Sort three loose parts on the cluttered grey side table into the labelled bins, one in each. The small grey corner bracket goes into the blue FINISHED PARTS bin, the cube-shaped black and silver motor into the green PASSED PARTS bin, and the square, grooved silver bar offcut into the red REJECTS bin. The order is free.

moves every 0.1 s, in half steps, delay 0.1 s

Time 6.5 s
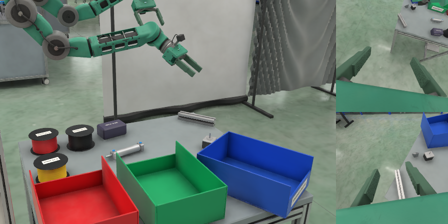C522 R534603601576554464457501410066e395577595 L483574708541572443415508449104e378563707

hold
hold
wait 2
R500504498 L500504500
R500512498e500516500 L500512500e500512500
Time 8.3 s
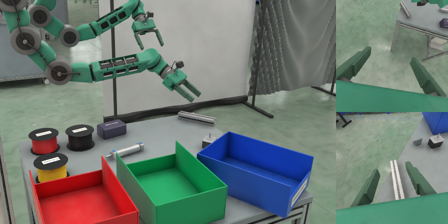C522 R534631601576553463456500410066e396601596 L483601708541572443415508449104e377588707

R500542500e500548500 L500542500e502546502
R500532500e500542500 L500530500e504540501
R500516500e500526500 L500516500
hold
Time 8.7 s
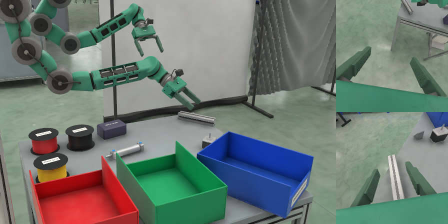C522 R534638601576553463456500410066e396611596 L483608708541572443415508449104e378597707

hold
hold
hold
hold
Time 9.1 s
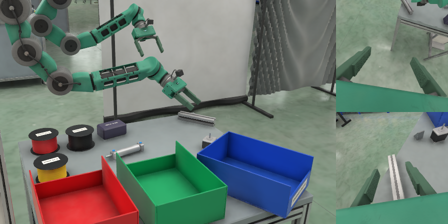C522 R534638601576553463456500410066e396612596 L483609708541572443415508449104e378598707

R508518498
R515536495
R521550491
R520550489
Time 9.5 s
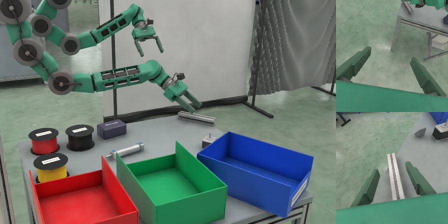C522 R536643600576553463456500410066e397611596 L483609708541572443415508449104e378599707

R517544492
R513536493502500500478
R509524496
R507518496
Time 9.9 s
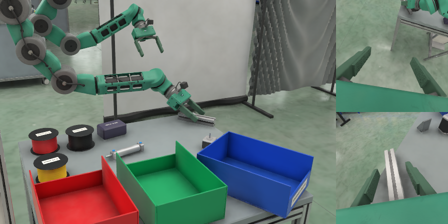C522 R540651599576553463456500410066e400610596 L483609708541572443415508449104e378599707

R504508499
R502504500
hold
R500502500500500500460
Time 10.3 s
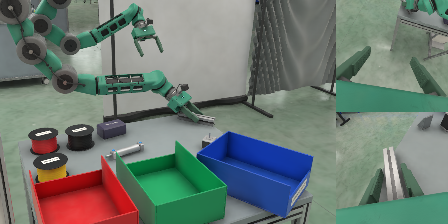C522 R540653598576553463456501410044e401610596 L483609708541572443415508449104e378599707

R500500500500500500460
R500500500498500500461
hold
R500500500500500500500
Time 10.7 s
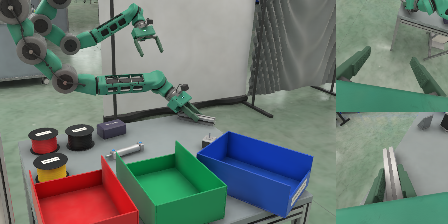C522 R540653598576553463456500410030e401610596 L483609708541572443415508449104e378599707

hold
R500498500
R500482500
R500464500
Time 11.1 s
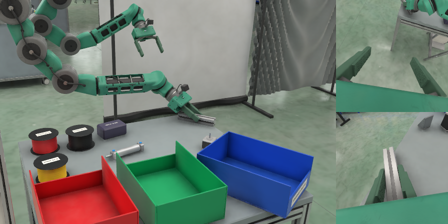C522 R540653598576553463456500410029e401610596 L483609708541572443415508449104e378599707

R502444500
R502436500
R500438500
R500448500
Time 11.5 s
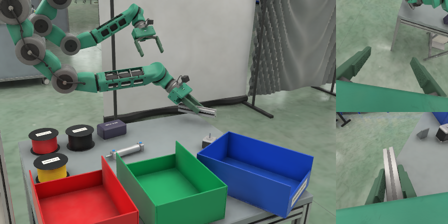C522 R540642598576553463456500410029e401610596 L483609708541572443415508449104e378599707

R500470500
hold
hold
R491478479500502500500
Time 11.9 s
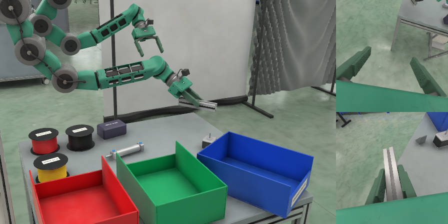C522 R540637598576553463456500410029e401609596 L483609708541572443415508449104e378599707

R480456457500504500500
R467440434500508500500
R459442419500512500500
R453444408500514500500
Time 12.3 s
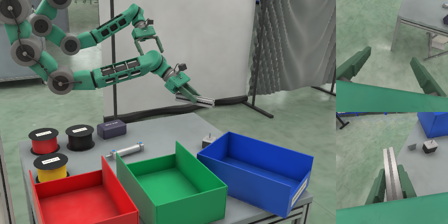C522 R536628589575553460453500412029e398610594 L483609708541572443415508449104e378599707

R450452403500514500500
R447462399498516500500
R444472398498516500500
R442480394500516500500
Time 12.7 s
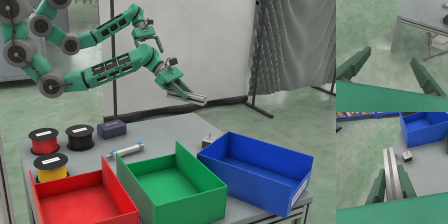C522 R525619570571553453445500417029e391612589 L483609708541572443415508449104e378599707

R439486393500516500500
R439492393500516500500
R440496395500516500500
R442498396500516500500
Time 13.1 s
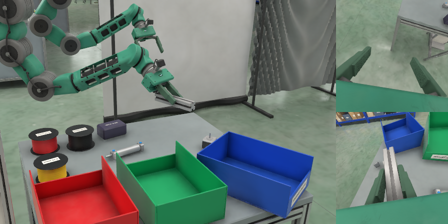C522 R513617548566553446436501423029e384614585 L483609708541572443415508449104e378599707

R440498395498516500500
R440500397498516500500
R440500395500516500500
R440498395500516500500
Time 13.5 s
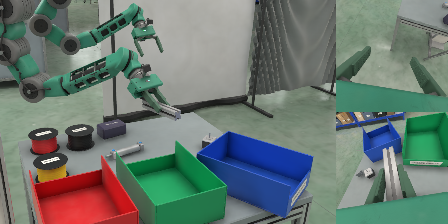C522 R501617527559553439429500430029e377616583 L483609708541572443415508449104e378599707

R440498395500516500500
R440498397500516500500
R438500397498516500500
R438500395498516500500
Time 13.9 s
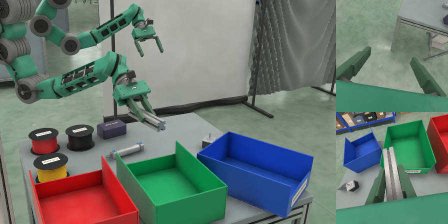C522 R489616506553553434422501438029e374616581 L483609708541572443415508449104e378599707

R438500397500514500500
R440500395500516500500
R440498395500516500500
R440498397500516500500
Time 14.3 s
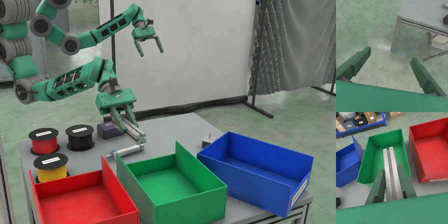C522 R477617485545553428415500447029e374616579 L483609708541572443415508449104e378599707

R438498397500514500500
R438502397498514500500
R440506397498516500500
R444514398500516500500
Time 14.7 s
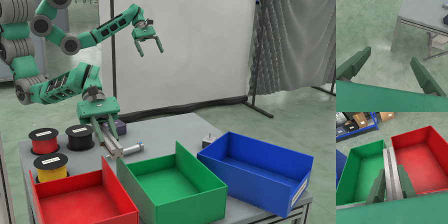C522 R465617464538553424411500455029e376615574 L483609708541572443415508449104e378599707

R446520395500516500500
R453532398500516500500
R460546404500514500500
R475570417500514500500
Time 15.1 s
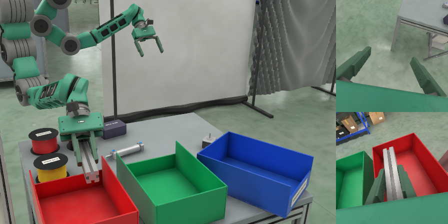C522 R455622443530553421406500465029e379613566 L483609708541572443415508449104e378599707

R489586431498512500500
R502596446498510500500
R507594459500508500500
R508578472
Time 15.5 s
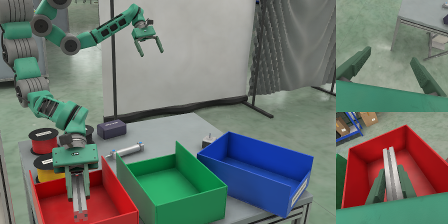C522 R453639429523553418404500473029e383612559 L483609708541572443415508449104e378599707

R506562482500502500500
R505540493
R504528499500500500519
R502514500
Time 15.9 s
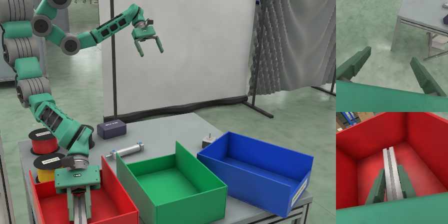C522 R453650426522553418403500475029e385611555 L483609708541572443415508449104e378599707

R502506500
hold
hold
hold
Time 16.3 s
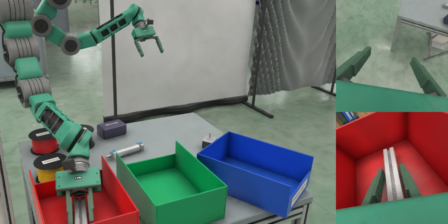C522 R454652426522553418403500474042e385610555 L483609708541572443415508449104e378599707

hold
hold
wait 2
R500472500
R502440502500498500500
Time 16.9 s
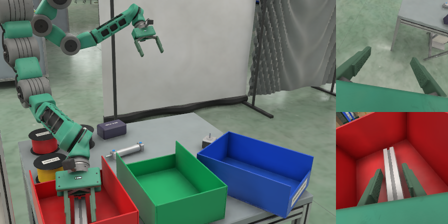C522 R454652426522553418403500474048e385611555 L483609708541572443415508449104e378599707

R510410508500494500500
R517404521500492500512
R531402540500488500500
R544416558500484500500
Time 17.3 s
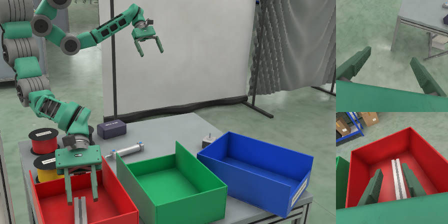C522 R456634429525553419404500471048e385610556 L483609708541572443415508449104e378599707

R557436573500482500500
R564454584500482500500
R569472591500480500500
R572482593500480500500
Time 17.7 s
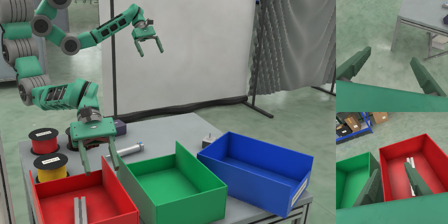C522 R467621444535553422409500459060e384611561 L483609708541572443415508449104e378599707

R572492595500480500500
R572496595500480500500
R573500597502480500500
R573500597502480500500
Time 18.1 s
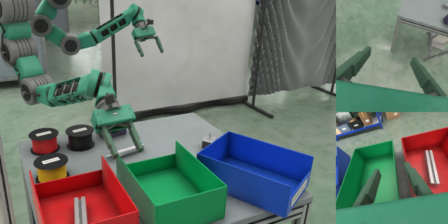C522 R481620463545553428415500447060e384612567 L483609708541572443415508449104e378599707

R572500595500480500500
R572500595500480500500
R571500597500480500500
R571502597500480500500
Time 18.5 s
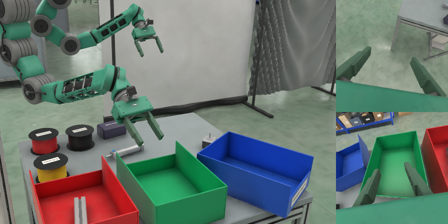C522 R496620482554553435423500436060e384613572 L483609708541572443415508449104e378599707

R571502597500480500500
R571502597500480500500
R571502597502480500500
R571504597502478500500
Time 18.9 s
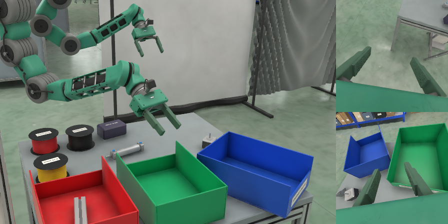C522 R510620502562553442432499426060e387613575 L483609708541572443415508449104e378599707

R571508597500478500500
R568514595500480500500
R568522595500480498500
R566530592500480498500
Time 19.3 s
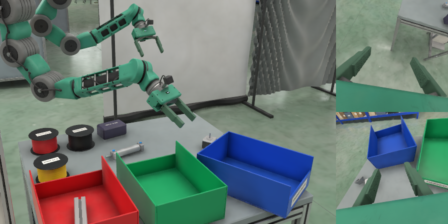C522 R524622521570553452443500418060e391612577 L483609708541572443415508449104e378599707

R563540588500480500500
R557544582502484500500
R545548564502488500500
R533544546500490500500
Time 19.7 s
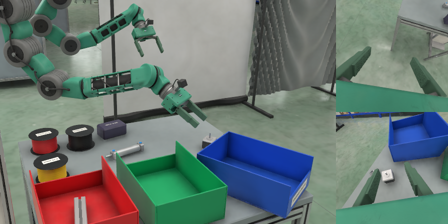C522 R536630538575553461453500411060e396611579 L483609708541572443415508449104e378599707

R516528525
hold
hold
hold
R500500500
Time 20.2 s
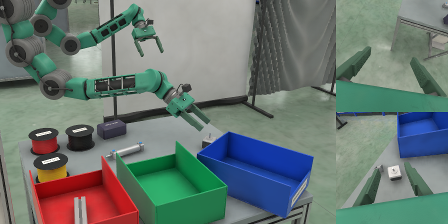C522 R539635543576553463457500410060e397611580 L483609708541572443415508449104e378599707

R502504500
R509520496
R517540492
R522554489
R526560488
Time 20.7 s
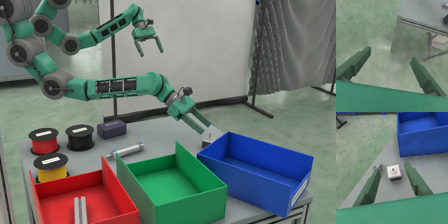C522 R541639542576553463457500410060e399610580 L483609708541572443415508449104e378599707

R522554489
R519544492500500500496
R511530493
R507520496
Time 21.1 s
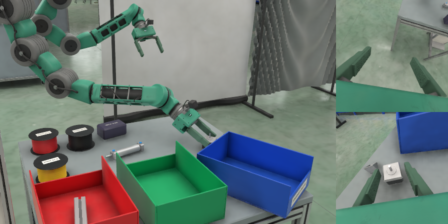C522 R545649540576553463457500410060e404609579 L483609708541572443415508449104e378599707

R503510497
hold
hold
R500500500500500500460
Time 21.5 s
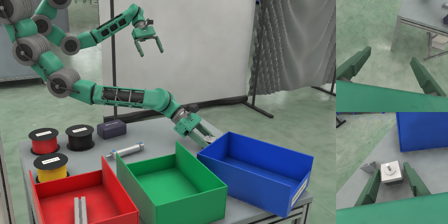C522 R546652539576553463457500410056e405608578 L483609708541572443415508449104e378599707

R500500500500500500460
R500500500500500500460
R500500500500500500460
R500500500500500500490
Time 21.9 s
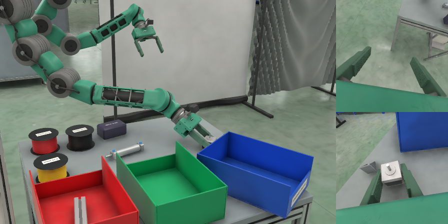C522 R546652539576553463457500410042e405608578 L483609708541572443415508449104e378599707

R500500500500500500490
R500496500500500500490
R500478500
R500456500
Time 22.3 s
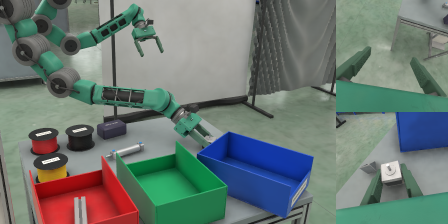C522 R546652539576553463457500410041e405608578 L483609708541572443415508449104e378599707

R504430499
R502422500
R502422500
R500436500
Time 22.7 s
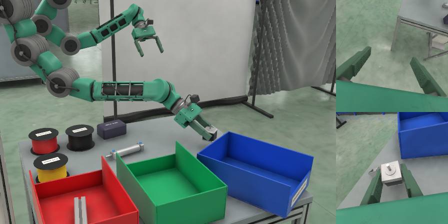C522 R546641539576553463457500410041e405607578 L483609708541572443415508449104e378599707

R500464500
hold
hold
hold
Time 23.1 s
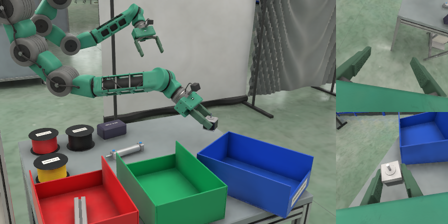C522 R546633540576553463457500410041e405607578 L483609708541572443415508449104e378599707

hold
hold
R502498498
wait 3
R493478479500504500500
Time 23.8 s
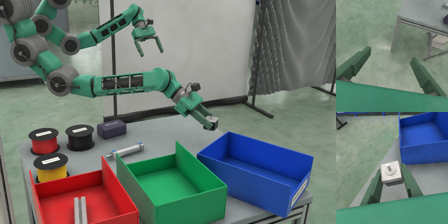C522 R546633539576553463457500410041e405607578 L483609708541572443415508449104e378599707

R484458454500508500500
R471442426500510498500
R462446410500512500500
R453454400500516500500
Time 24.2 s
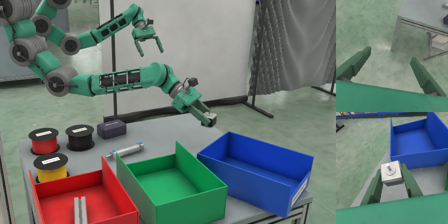C522 R542625529574553459452500412041e404606577 L483609708541572443415508449104e378599707

R448464397500518500500
R444474396500516500500
R441482392500516500500
R442492394500516500500
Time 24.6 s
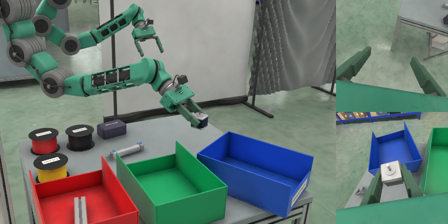C522 R532618508569553452443500418041e402606572 L483609708541572443415508449104e378599707

R442498394498516500500
R442504394498516500500
R446512393500518498500
R452526394500518498500
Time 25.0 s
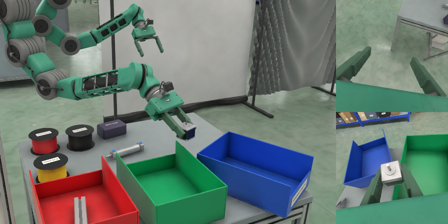C522 R520619487564553444434500425041e399606567 L483609708541572443415508449104e378599707

R463542398500516500500
R480564412498516500500
R498582429498516500500
R513596450500512500500
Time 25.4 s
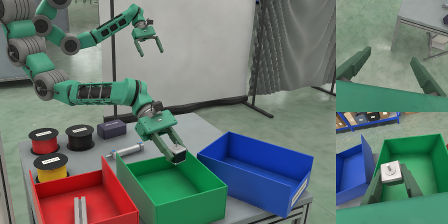C522 R514629467557553437426500433041e400605561 L483609708541572443415508449104e378599707

R521592465500508500500
R519580475
R515560484500502500500
R509540494
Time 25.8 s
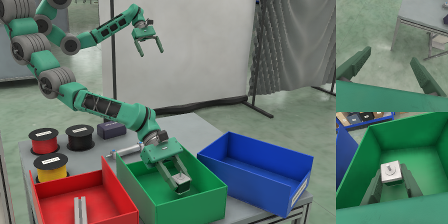C522 R517646460553553434422500437041e406601556 L483609708541572443415508449104e378599707

R504526499500500500518
R502514502
hold
hold
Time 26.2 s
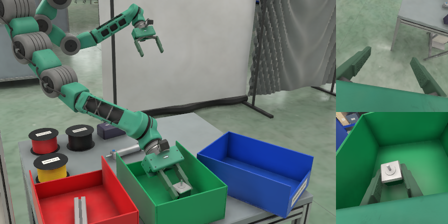C522 R518651459553553434422500437042e408600554 L483609708541572443415508449104e378599707

hold
hold
hold
hold
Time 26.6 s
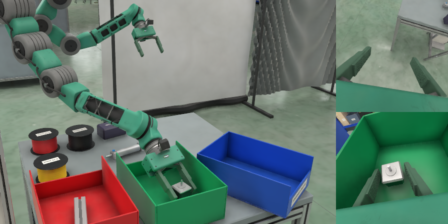C522 R518651459553553434422500437060e408600554 L483609708541572443415508449104e378599707

hold
hold
hold
R498502500
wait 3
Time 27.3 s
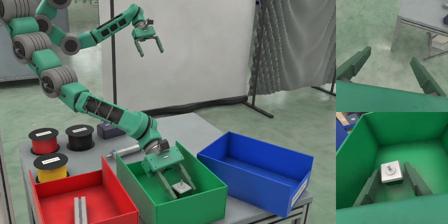C522 R518651460553553434422500437060e408600554 L483609708541572443415508449104e378599707

R487478517
R473454535
R457436555500496500500
R453428564502492502504
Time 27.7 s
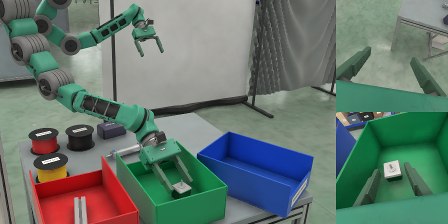C522 R514645464553553434422500437060e404603558 L483609708541572443415508449104e378599707

R454418570502488502500e440538544
R463416574502486502500e446530541
R473420582502484502500e457520536
R489422589502482502500e470508529
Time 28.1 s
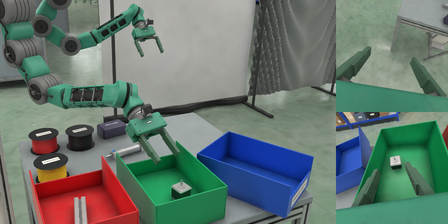C522 R505629478558554439428500431064e392611567 L483609708541572443415508449104e378599707

R511430594503482503500e487502523
R534440597503482503500e504496518
R560456595503484503500e523490509
R578472591503484503500e540484505
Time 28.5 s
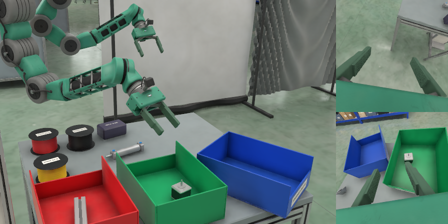C522 R508616497564556447437500423064e388612572 L483609708541572443415508449104e378599707

R590486584502482502500e549482501
R595498579500482502500
R595510577500482502500
R594518582503482503500
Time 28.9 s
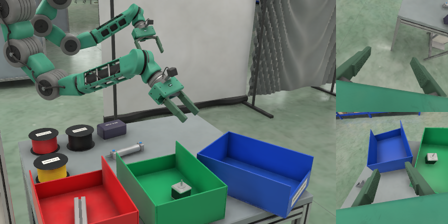C522 R526614513569558456446500416064e397608572 L483609708541572443415508449104e378599707

R586530583503484503500
R580538585502484502500
R570552585502482502500
R562560587502482502500
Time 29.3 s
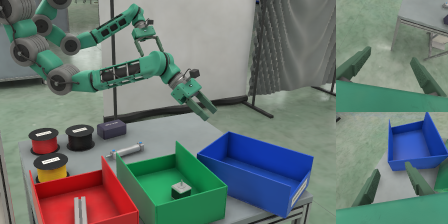C522 R543620530572560464456500410064e407604574 L483609708541572443415508449104e378599707

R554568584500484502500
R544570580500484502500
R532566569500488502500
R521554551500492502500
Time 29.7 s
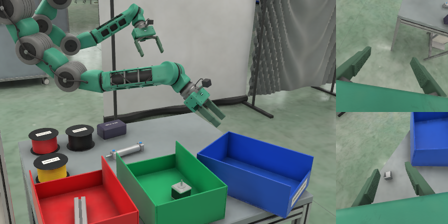C522 R554633547574561473466500406064e413602577 L483609708541572443415508449104e378599707

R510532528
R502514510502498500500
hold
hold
